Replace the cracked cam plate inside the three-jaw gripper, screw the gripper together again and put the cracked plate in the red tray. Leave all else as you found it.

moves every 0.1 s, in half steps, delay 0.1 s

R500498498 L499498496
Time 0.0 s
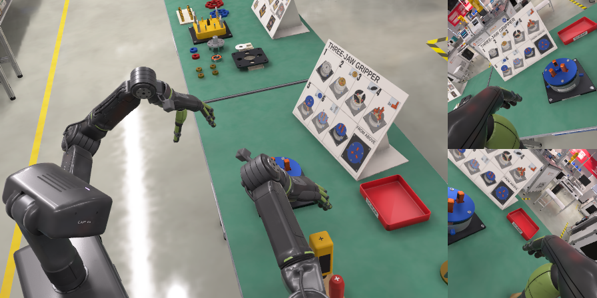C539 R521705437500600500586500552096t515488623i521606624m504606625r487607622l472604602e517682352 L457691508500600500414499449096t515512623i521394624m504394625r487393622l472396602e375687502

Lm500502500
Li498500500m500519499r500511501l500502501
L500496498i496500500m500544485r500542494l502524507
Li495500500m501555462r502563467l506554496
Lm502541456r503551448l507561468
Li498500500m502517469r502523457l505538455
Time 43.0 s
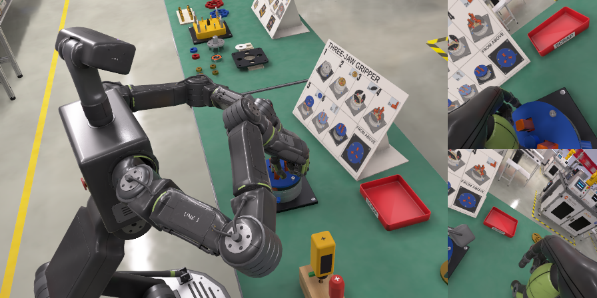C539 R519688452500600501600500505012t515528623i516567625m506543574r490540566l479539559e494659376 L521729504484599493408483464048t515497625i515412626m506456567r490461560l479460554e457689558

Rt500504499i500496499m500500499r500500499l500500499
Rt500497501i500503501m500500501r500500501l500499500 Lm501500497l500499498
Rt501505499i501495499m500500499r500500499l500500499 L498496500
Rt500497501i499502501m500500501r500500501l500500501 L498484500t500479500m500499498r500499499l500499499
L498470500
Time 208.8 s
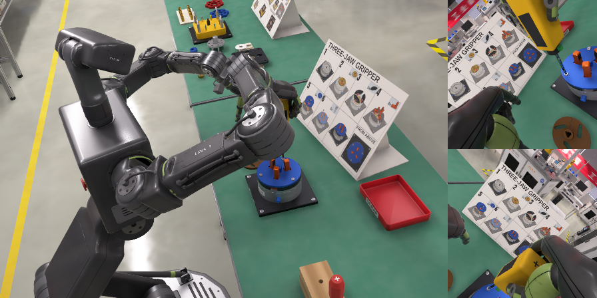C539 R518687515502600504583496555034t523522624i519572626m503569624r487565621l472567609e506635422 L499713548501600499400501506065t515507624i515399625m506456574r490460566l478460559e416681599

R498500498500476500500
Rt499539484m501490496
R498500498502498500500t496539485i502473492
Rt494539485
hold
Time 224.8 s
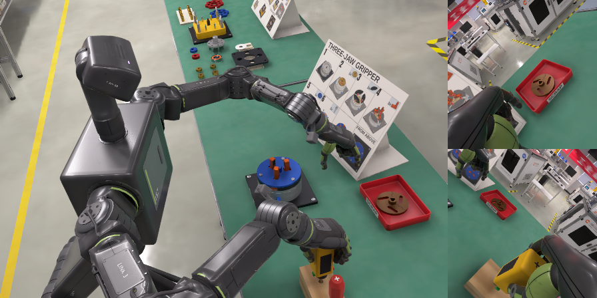C539 R531705405502600502591497541035t519522624i519573626m504571625r487565621l472567609e457655336 L558722493502600498400502504051t515498625i515408626m507456574r490459566l479461560e488685559

R500496500
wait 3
Rt500521494i501487497m500492497
Rt501500500i500499500m500499500
R496494503t500498500i500502500m500502500r500502500l500502500
R496492503t500497500i499504500m500504500r500505500l500505500
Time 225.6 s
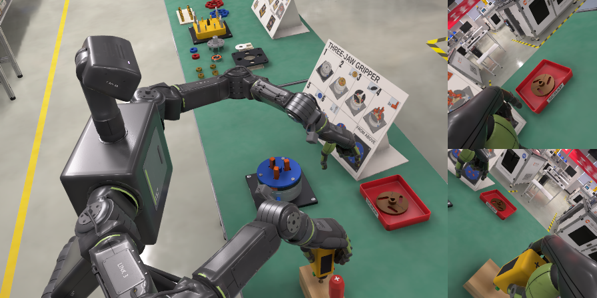C539 R531705405502600502591497541038t519520624i519574626m504572626r487565621l472567609e457655336 L558722493502600498400502504051t515498625i515408626m507456574r490459566l479461560e488685559

R498488500t498490499i500510499m500511499r500515500l500515500
R498486500t497481499i501519499m500519500r500521500l499522499
R498476500t497486500i502512500m500513500r500517500l500518499
R498464500t498493500r500511500l501509499
R498456500t498500500i501499500
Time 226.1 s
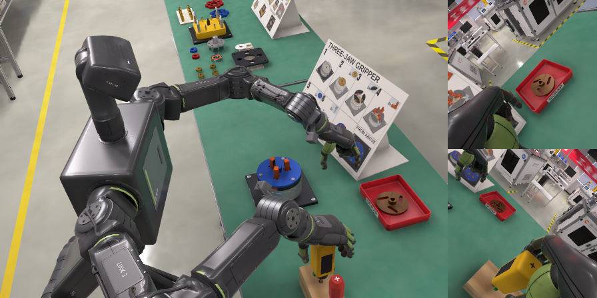C539 R531701405503600502591497541072t516503624i520591625m504589625r487587622l471591609e457653337 L558722493502600498400502504051t515498625i515408626m507456574r490459566l479461560e489685559

R496452503t499501500l501501500
R496452503i500499500
R496450499
R480442494e485478499
R461436488
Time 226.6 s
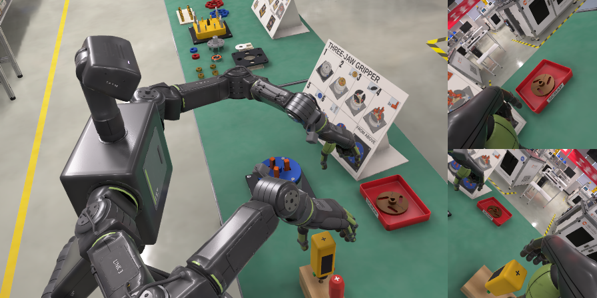C539 R530688405502600502591497541071t515504624i521589626m504589625r487590622l473590609e455649337 L558722493502600498400502504051t515498625i515408626m507456574r490459566l479461560e489685559

R434452477
R412478469
R403492465
R401492465
R403492465
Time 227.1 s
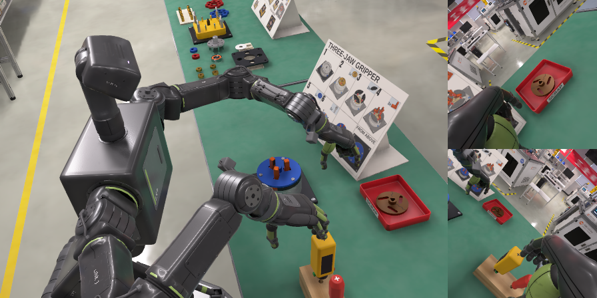C539 R510680398503600502591496541071t515504624i521589626m504589625r487590622l473590609e437654329 L558722493502600498400502504051t515498625i515408626m507456574r490459566l479461560e488685559

R410492470
R443496481
R478498494
hold
hold
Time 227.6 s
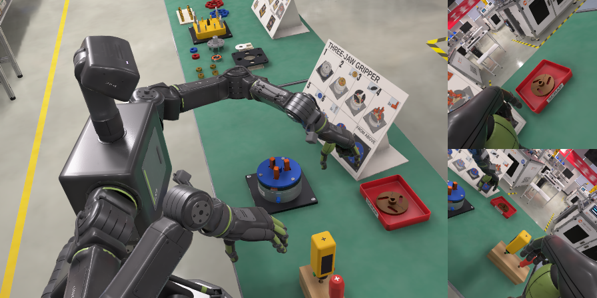C539 R495679392503600502591496541071t515504624i521589626m504589625r487590622l473590609e428660326 L558722493502600498400502504051t515498625i515408626m507456574r490459566l479461560e489685559

hold
hold
hold
R496498501
hold
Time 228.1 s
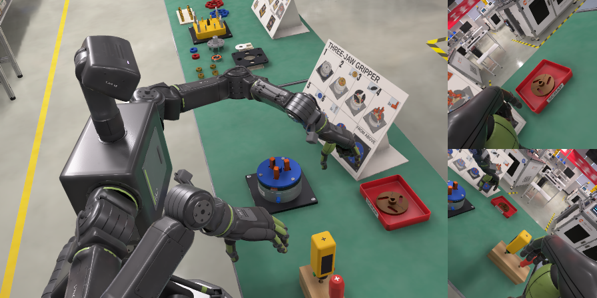C539 R495679392503600502591497541071t515504624i521589626m504589625r487590622l473590609e428660326 L558722493502600498400502504051t515498625i515408626m507456574r490459566l479461560e489685559

hold
hold
hold
hold
hold
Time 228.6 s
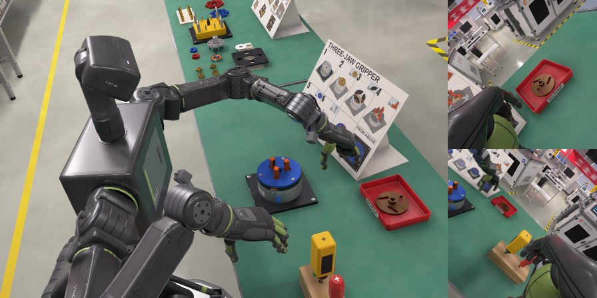C539 R495679392503600502591497541071t515504624i521589626m504589625r487590622l473590609e427660326 L558722493502600498400502504051t515498625i515408626m507456574r490459566l479461560e489685559

hold
hold
hold
hold
hold
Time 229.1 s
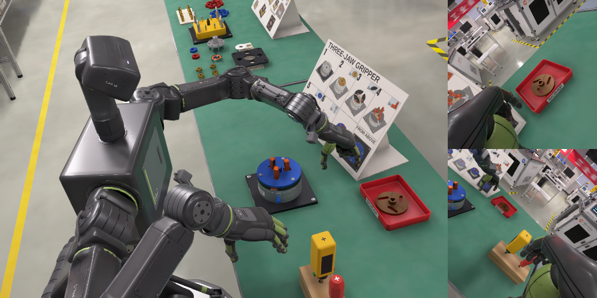C539 R495679392503600502591497541071t515504624i521589626m504589625r487590622l473590609e427660326 L558722493502600498400502504051t515498625i515408626m507456574r490459566l479461560e489685559

done
